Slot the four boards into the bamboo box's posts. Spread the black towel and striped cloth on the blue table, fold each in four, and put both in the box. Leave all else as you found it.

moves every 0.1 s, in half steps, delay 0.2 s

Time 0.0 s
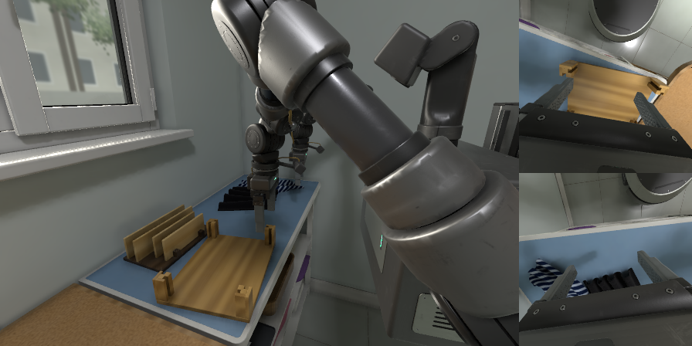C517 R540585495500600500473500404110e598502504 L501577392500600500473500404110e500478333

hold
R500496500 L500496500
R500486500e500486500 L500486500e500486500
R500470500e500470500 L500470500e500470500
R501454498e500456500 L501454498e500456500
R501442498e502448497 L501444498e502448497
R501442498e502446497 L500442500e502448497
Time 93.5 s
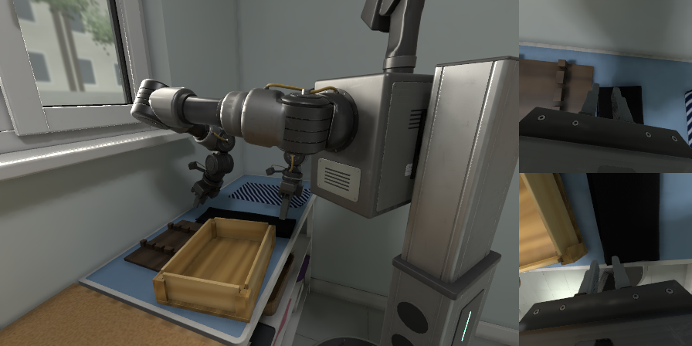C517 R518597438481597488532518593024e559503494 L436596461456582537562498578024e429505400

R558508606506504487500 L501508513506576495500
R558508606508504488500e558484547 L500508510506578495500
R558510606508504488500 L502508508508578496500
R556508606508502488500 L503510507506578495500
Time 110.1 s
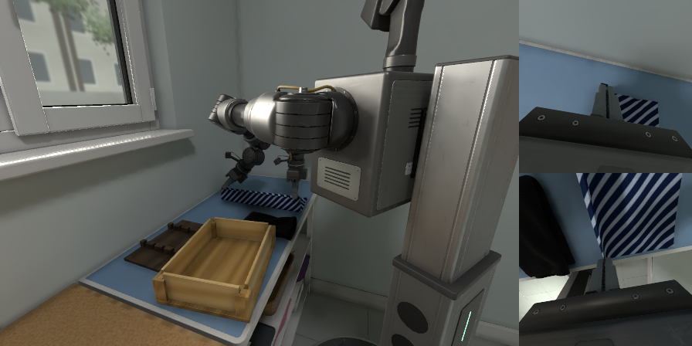C517 R534595480500600500537500593002e578495510 L456594512435571528540500591002e474510451

R534522584 L538520582502516501500
R530540579 L535538575502516501500
R525548573 L533548569501516498500
R522548564 L527548563501518498500e538558509
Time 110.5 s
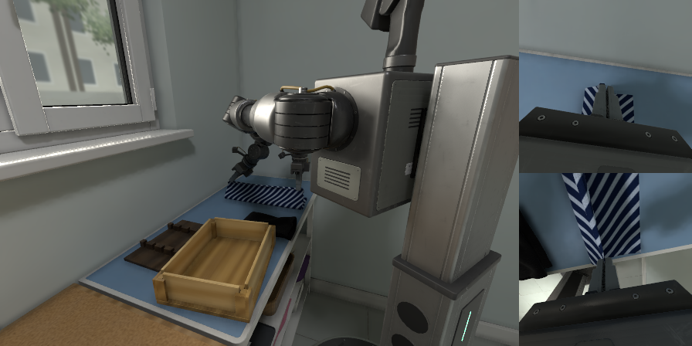C517 R540597497500600500537500593002e588496516 L463596527438571534549501587002e485515456

R522546556 L526548554501518498500e529566503
R519540547 L521542544502516501500
R514532539 L517534536502514501500
R510520521 L510522521
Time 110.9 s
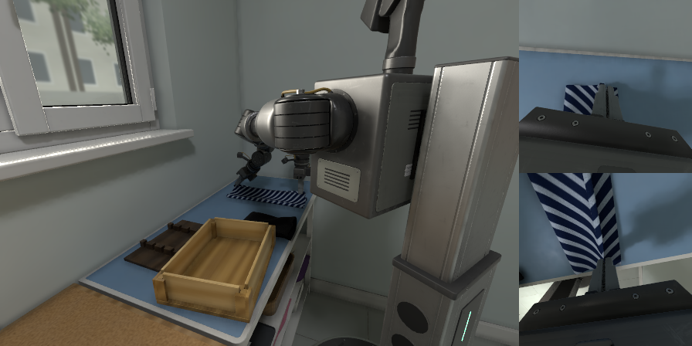C517 R544606508500600500537500593002e593502520 L468604538442571540558500582002e493526458

R503508509
hold
hold
L500500500
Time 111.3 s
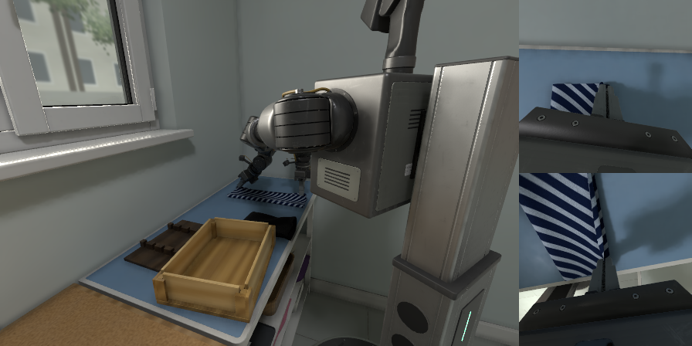C517 R545609511500600500537500593002e595504520 L469607541444571543561500579002e495529458

hold
hold
hold
R501498498500500500524 L501500498500500500524
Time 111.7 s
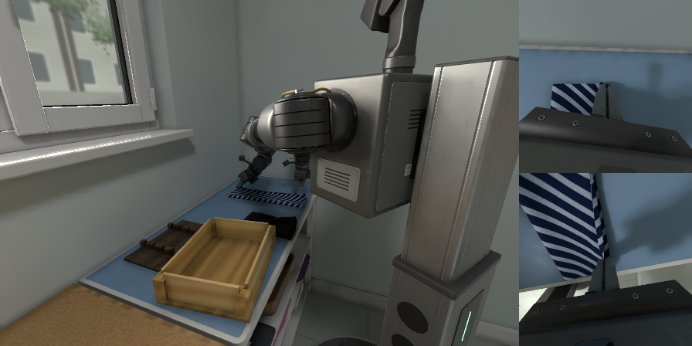C517 R545609511500600500537500593002e594504520 L469607541444571543561500579002e495529458

hold
hold
hold
hold
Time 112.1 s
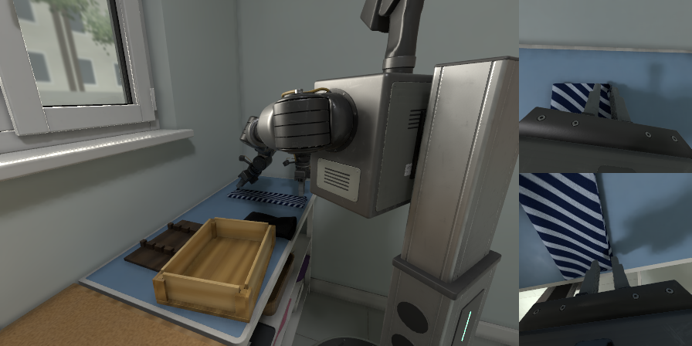C517 R545609511500600500537500593026e595504520 L469607541444571543561500579026e496529458

hold
R501498506 L501498506503500502500
R507492522 L506494516509500511500e513518499
R514474532 L510482524510502514500e520516502
R519440525 L511458522502502504500e509486504
R525416505499502497500 L504440515495510494500
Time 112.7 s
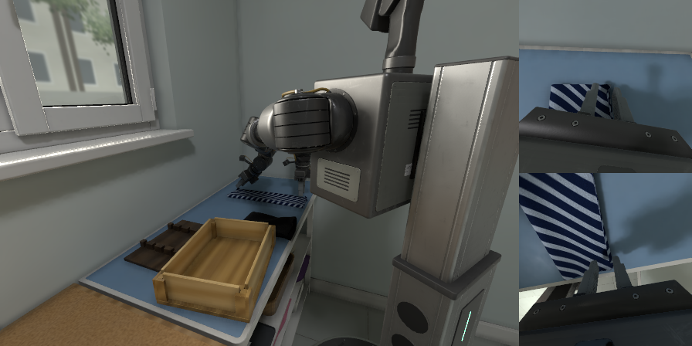C517 R546607514500600500537500593026e597502521 L470606543440566546561500579026e498531458

R541416490499504494500e539430500 L493450495491526489500
R556430475496506492500 L486478478489542488500
R570434473495506489500 L478496468491554489500
R579430470495508489500 L479508464492564490500
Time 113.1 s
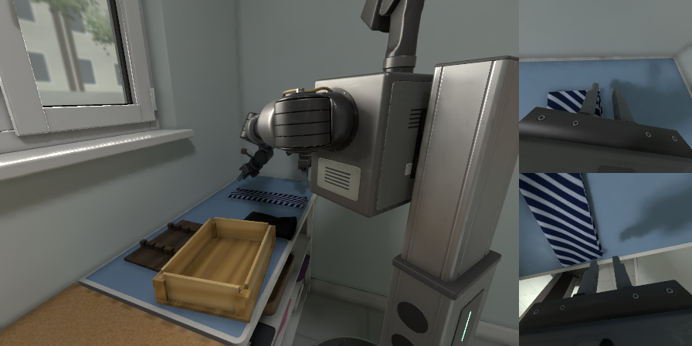C517 R554592514502600499539500592026e604491521 L470598544451571551572500570026e485521456

R589428466495508489500 L482514456494570491500
R590428465494508488500 L482514451495570489500
R576436470495506489500 L484514450495570489500
R557450476496506492500 L481514450496572492500e414506424
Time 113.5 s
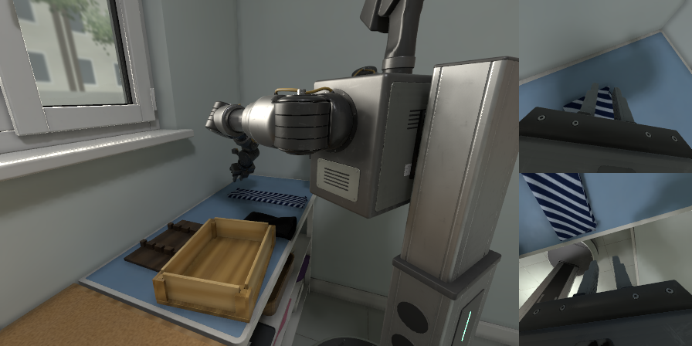C517 R569579508508600496543500590026e617480521 L466599536479576562594498534026e461514443

R533472487497504493500 L480516452496570492500
R516488494498502496500 L480516452496568492500
L482512459496560492500
L488510465497546493500e478518475
